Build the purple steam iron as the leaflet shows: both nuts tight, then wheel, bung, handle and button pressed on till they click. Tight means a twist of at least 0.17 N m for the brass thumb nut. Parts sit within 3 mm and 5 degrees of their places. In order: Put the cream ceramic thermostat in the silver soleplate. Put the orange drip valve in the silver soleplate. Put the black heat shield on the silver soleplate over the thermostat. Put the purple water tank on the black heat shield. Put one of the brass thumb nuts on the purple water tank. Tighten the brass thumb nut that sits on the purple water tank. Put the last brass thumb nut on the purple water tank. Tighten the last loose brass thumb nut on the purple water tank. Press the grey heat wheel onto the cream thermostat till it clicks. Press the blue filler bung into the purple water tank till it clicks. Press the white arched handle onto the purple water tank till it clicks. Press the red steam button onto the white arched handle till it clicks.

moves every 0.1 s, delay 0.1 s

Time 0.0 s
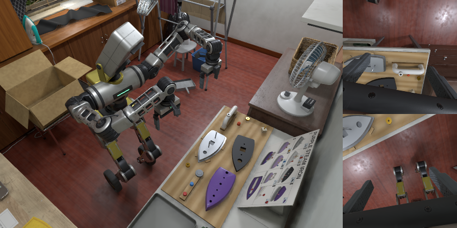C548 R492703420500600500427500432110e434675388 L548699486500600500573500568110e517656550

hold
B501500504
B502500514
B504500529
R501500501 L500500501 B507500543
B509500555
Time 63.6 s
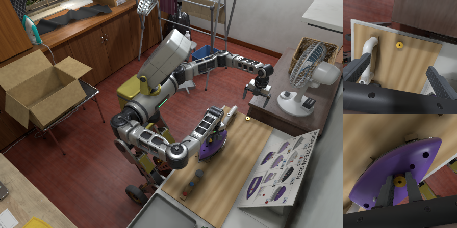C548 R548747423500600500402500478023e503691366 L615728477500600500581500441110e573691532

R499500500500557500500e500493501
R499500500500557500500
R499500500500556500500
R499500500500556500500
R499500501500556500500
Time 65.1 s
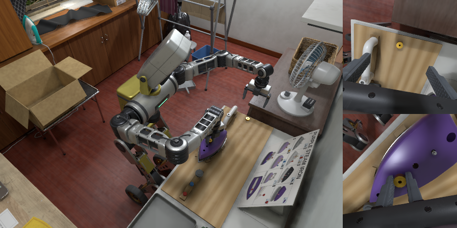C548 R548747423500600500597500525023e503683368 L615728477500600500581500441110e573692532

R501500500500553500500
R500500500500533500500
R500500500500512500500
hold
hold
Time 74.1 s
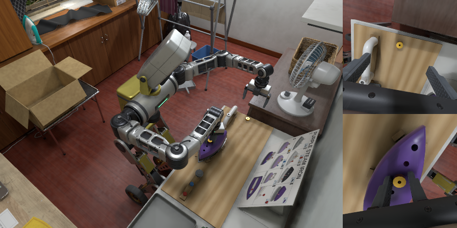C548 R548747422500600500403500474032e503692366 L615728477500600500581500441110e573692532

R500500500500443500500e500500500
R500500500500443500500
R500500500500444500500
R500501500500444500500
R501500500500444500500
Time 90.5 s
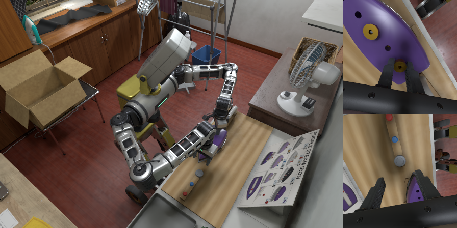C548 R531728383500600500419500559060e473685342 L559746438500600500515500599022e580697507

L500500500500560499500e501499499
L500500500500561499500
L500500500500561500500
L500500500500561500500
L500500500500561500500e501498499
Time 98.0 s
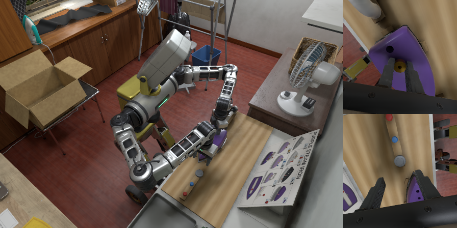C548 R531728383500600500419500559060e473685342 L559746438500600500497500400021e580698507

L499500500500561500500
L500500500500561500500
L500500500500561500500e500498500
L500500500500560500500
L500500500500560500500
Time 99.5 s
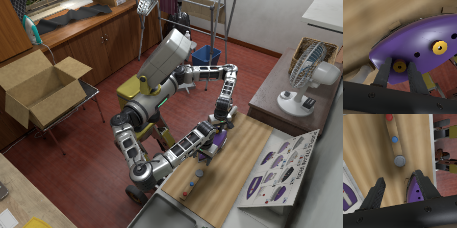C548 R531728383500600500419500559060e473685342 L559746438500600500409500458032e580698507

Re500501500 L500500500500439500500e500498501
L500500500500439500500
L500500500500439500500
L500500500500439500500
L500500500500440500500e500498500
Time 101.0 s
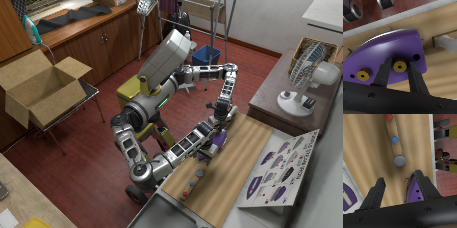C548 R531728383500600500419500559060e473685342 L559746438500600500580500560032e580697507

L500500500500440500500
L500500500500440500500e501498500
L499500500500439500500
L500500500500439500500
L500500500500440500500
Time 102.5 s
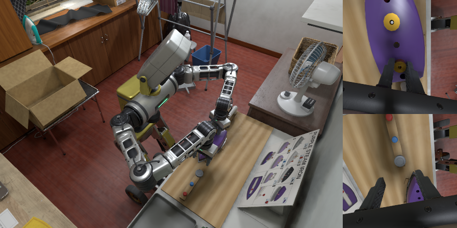C548 R531728383500600500419500559060e473686342 L559747438500600500462500593022e580696507

L500500500500559500500e501500501
L500500500500561500500
L500500500500561500500
L500500500500561500500
L500500500500561500500e501499501
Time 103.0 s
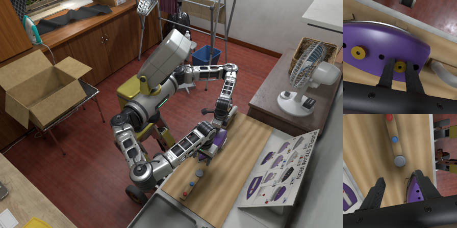C548 R531728383500600500419500559060e473685342 L559747438500600500566500575022e580697507

L500500500500560500500
L500500500500560500500
L499500500500561500500
L499500500500561500500e500498499
L499500500500561500500
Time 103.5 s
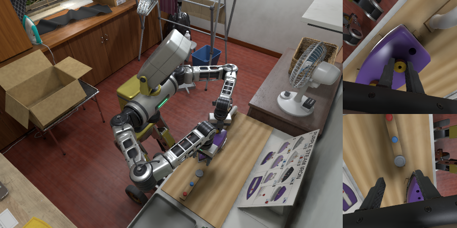C548 R531728383500600500419500559060e473686342 L559747438500600500597500474022e580697507

L499500500500561500500
L499500500500561500500
L499500500500561500500
L499500500500561500500e500500500
L499500500500560500500
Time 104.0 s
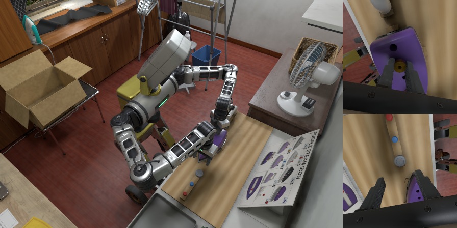C548 R531728383500600500419500559060e473685342 L559747438500600500519500402022e580698507

L499500500500560500500
L499500500500561500500
L499500500500561500500e500497499
L500500500500561500500
L500500500500561500500
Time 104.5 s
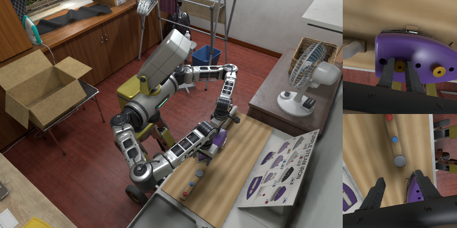C548 R531728383500600500419500559060e473686342 L559747438500600500420500440022e580698507

L500500500500561500500
L500500500500557500500
L500500500500536500500
hold
L500500500500502500500
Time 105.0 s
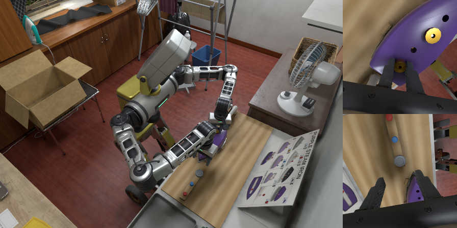C548 R531728383500600500419500559060e473685342 L559747438500600500401500512022e580699507

hold
L500500500500498500515
L500500500500488500511
L500500500500476500500e500497500
L500500500500460500500
L500500501500447500500
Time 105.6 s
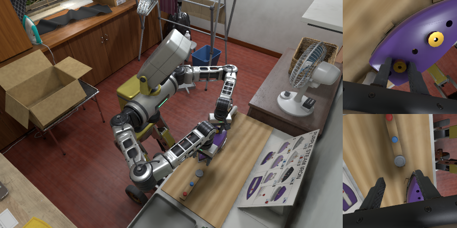C548 R531728383500600500419500559060e473685342 L559747438500600500401500488033e580698507

L500500501500441500500
L500500500500439500500e500498500
L500500500500439500500
L500500500500439500500
L500500500500440500500e500498499
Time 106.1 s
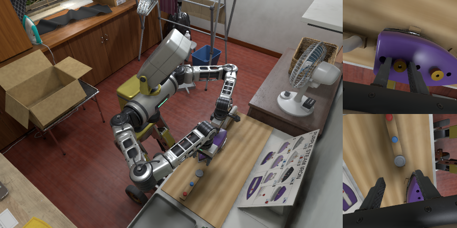C548 R531728383500600500419500559060e473685342 L559747438500600500465500406033e580698507

L500500500500440500500
L500499500500440500500
L500500500500439500500
L500500500500439500500e500499499
L500500500500440501500
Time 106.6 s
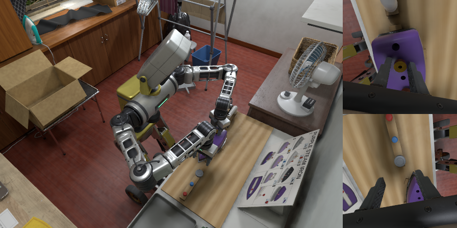C548 R531728383500600500419500559060e473685342 L559747438500600500569500427033e580698507

L500500500500440501500
L500500500500439500500e500498499
L500500500500439500500
L500500500500440500500
L500501500500440500500e501497499
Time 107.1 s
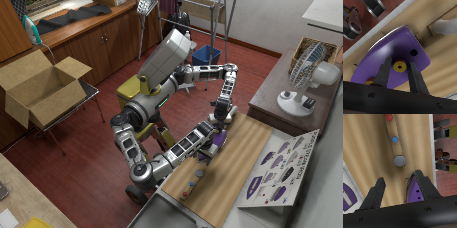C548 R531728383500600500419500559060e473685342 L559747438500600500596500530033e580698507

L500500499500440500500
L500499500500440500500
L500499500500439501500
L500500500500439500500
L500501500500440500500e501498501
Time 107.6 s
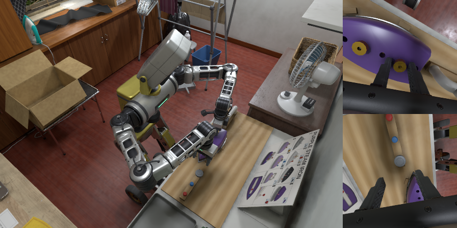C548 R531728383500600500419500559060e473686342 L559747438500600500516500599033e580697507

L499501500500440500500
L500500500500443500500
L500500500499464500500
L500500500499487500500
L500500500500498500500
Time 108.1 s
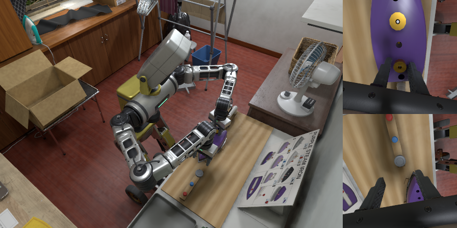C548 R531728383500600500419500559060e473685342 L559747438500600500434500576033e580697507

hold
L500500500500502500483
L500499500500512500500
L500499500500525500500
L500499500500541500500e501498500
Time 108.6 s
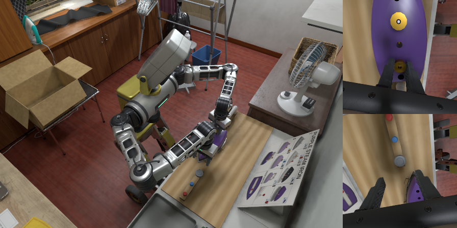C548 R531728383500600500419500559060e473685342 L559747438500600500444500583022e580697507

L500499500500553500493
L500499500500559500500
L500499500500560500500
L500499500500560500500e501498500
L500499500500561500500
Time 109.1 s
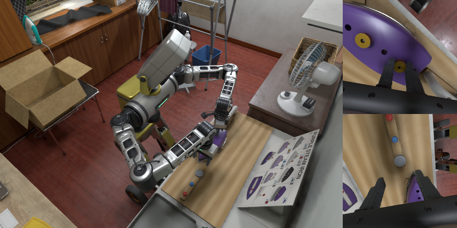C548 R531728383500600500419500559060e473685342 L559747438500600500538500592022e580697507

L500499500500561500500
L500499500500560500500
L500499500500560500500e500499499
L500499500500561500500
L500499500500561500500
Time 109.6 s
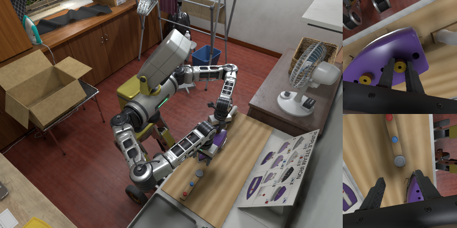C548 R531728383500600500419500559060e473686342 L559747438500600500600500506022e580697507

L500499500500560500500
L500499500500560500500e500497499
L500499500500561500500
L500499500500561500500
L500499500500561500500
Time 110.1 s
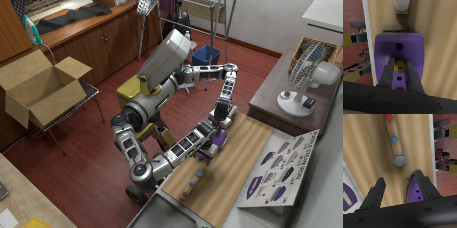C548 R531728383500600500419500559060e473685342 L559747438500600500549500413022e580698507

L500499500500560500500
L499499500500560500500e500498499
L499499500500561500500
L500499500500561500500
L500499500500560500500
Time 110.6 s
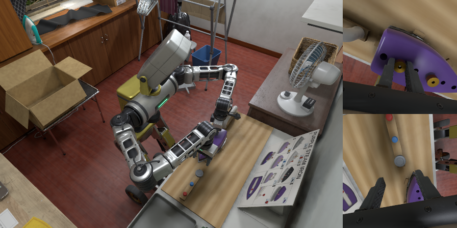C548 R531728383500600500419500559060e473686342 L559747438500600500444500417022e580698507

L500499500500560500500
L500499500500561500500e500498500
L500499500500557500500
L500499500500536500500
hold
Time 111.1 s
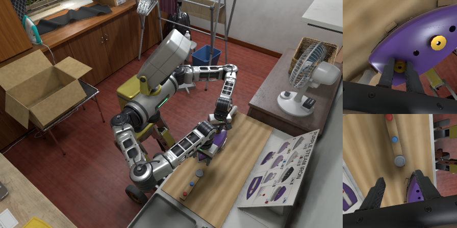C548 R531728383500600500419500559060e473685342 L559747438500600500400500508022e580698507

L500499500500502500500
hold
L500499500500498500514
L500499500500488500511
L500500500500476500500
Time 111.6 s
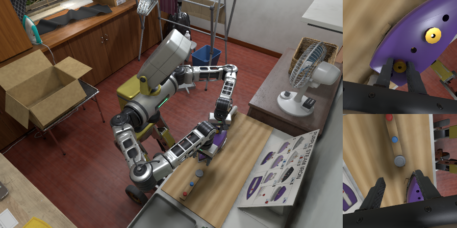C548 R531728383500600500419500559060e473685342 L559747438500600500400500500032e580698507

L500501500500460500500
L500500500500447500500e500497499
L499500500500441500500
L500500500500440500500
L500500501500440500500
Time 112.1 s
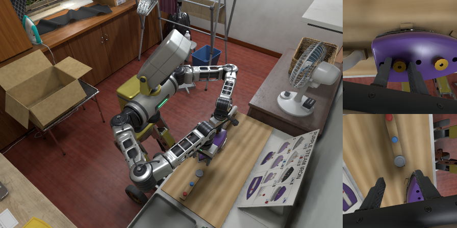C548 R531728383500600500419500559060e473686342 L559747438500600500445500417033e580698507

L500500500500440500500e500498500
L500500500500440500500
L500500500500439500500
L500500500500439500500
L500500500500440500500e501497501
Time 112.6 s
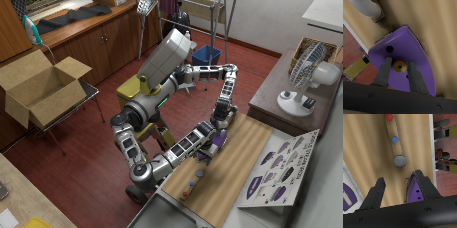C548 R531728383500600500419500559060e473685342 L559747438500600500541500409033e580698507

L500500500500440500500
L500500500500440500500
L500499500500440500500
L500500500500440500500
L500500500500440500500e500498500
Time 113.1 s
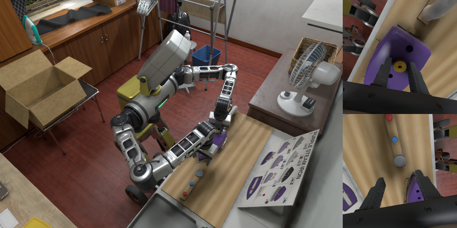C548 R531728383500600500419500559060e473686342 L559747438500600500600500495033e580698507

L500500500500440500500
L500500500499440500500
L500501500499440500500
L500500500500439501500e501497501
L500500500500439501500
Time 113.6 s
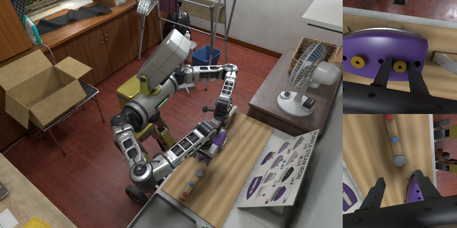C548 R531728383500600500419500559060e473686342 L559747438500600500549500587033e580697507

L500500500500440500500
L500500500500440500500
L500500500500440500500
L500500500500444500500e501498500
L500500500500464500500
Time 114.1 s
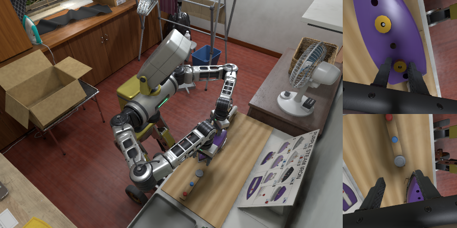C548 R531728383500600500419500559060e473686342 L559747438500600500445500584033e580697507

hold
hold
hold
L500500500500512500483
L500500500500525500500
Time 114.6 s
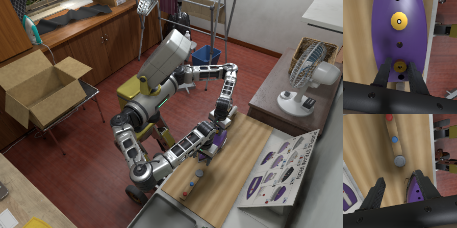C548 R531728383500600500419500559060e473686342 L559747438500600500441500581030e580697507

L500500500500541500500
L500500500500553500500e501499500
L499500500500559500500
L499500500500560500493
L499500500500560500500
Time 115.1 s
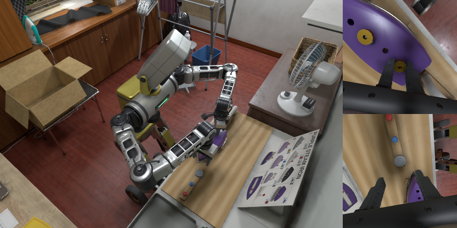C548 R531728383500600500419500559060e473686342 L559747438500600500530500596022e580697507

L499500500500560500500e500499499
L499500500500560500500
L499500500500560500500
L499500500500560500500
L499500500500560500500e500498499
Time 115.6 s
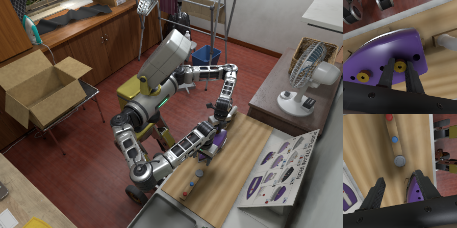C548 R531728383500600500419500559060e473686342 L559747438500600500599500517022e580698507

L499500500500560500500
L499500500500560500500
L499500500500561500500
L500500500500561500500
L500500500500560500500e500499500
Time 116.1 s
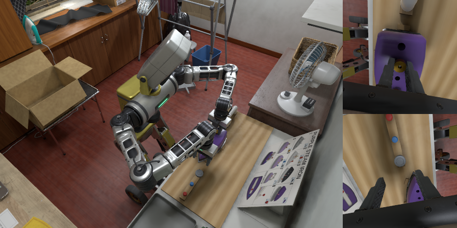C548 R531728383500600500419500559060e473686342 L559747438500600500550500413022e580698507

L500500500500560500500
L500500500500561500500
L500500500500561500500
L500500500500561500500e500498499
L500500500500561500500
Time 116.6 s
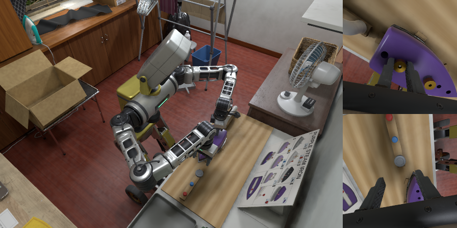C548 R531728383500600500419500559060e473686342 L559747438500600500455500411023e580698507

L500500500500561500500
L500500500500561500500
L500500500499561500500
L500500500499557500500e500499502
L500500500500536500500
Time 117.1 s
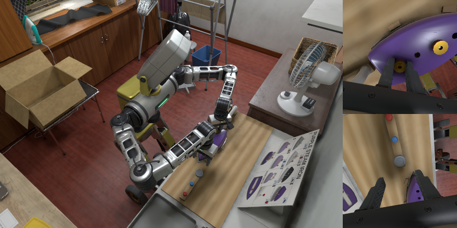C548 R531728383500600500419500559060e473686342 L559747438500600500400500498023e580699507

hold
hold
hold
R500507500 L500500500500501500537
R500517500 L500499500500500500500
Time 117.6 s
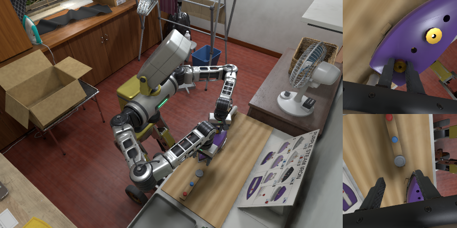C548 R531729383500600500419500559060e473686342 L559747438500600500401500510032e580698507

R501532501 L500496500500495500500
R502542501 L501491501500488500500
R501545501 L503484504500477500500
R500541501e501516500 L506479509500466500500
R500529501 L512480517500456500500
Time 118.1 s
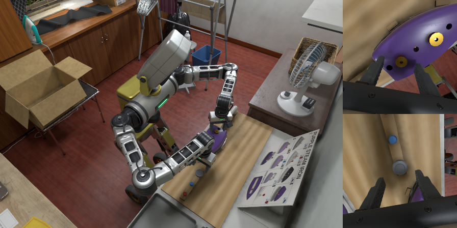C548 R531749383500600500419500559060e473696341 L560741440500600500402500478060e580695509

R501518501 L517483523500450500500
L520487527500448500500
R500502500 L520488527500448500500e492493531
L520490528500447500500e490492532
L521491528500447500500
